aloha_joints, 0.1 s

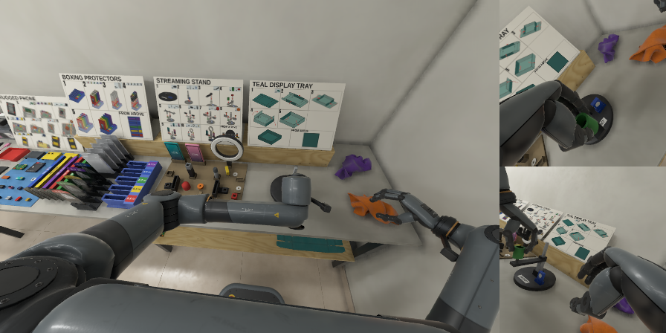R joints -11 14 41 113 84 -83 -43, 430 -404 182, 32 49 -81, 82 28 49, 36, tips 17 20 124, 26 73 125, 6 73 125, -15 73 121. L joints 45 17 -75 103 10 -80 72, 468 -141 153, 3 -1 -100, -94 33 -3, 23, tips 16 -26 123, 25 -65 124, 6 -66 124, -14 -43 57. Torso joints 759. Head 6 50. Camera 127 8 709, 64 7 -77, 10 -99 0
[0.779, 0.290, -1.301, 1.803, 0.174, -1.399, 1.251, 0.24, 0.016, -0.026, 0.123, 0.025, -0.065, 0.124, 0.006, -0.066, 0.124, -0.014, -0.043, 0.057, -0.198, 0.240, 0.722, 1.973, 1.460, -1.451, -0.743, 0.37, 0.017, 0.020, 0.124, 0.026, 0.073, 0.125, 0.006, 0.073, 0.125, -0.015, 0.073, 0.121, 0.759, 0.102, 0.873]

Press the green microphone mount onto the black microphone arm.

[0.773, 0.286, -1.310, 1.792, 0.161, -1.388, 1.257, 0.08, 0.021, -0.059, 0.110, 0.024, -0.048, 0.118, 0.006, -0.050, 0.117, -0.014, -0.043, 0.057, -0.199, 0.240, 0.721, 1.974, 1.460, -1.450, -0.743, 0.38, 0.017, 0.021, 0.124, 0.026, 0.073, 0.125, 0.006, 0.073, 0.125, -0.015, 0.073, 0.121, 0.759, 0.102, 0.873]
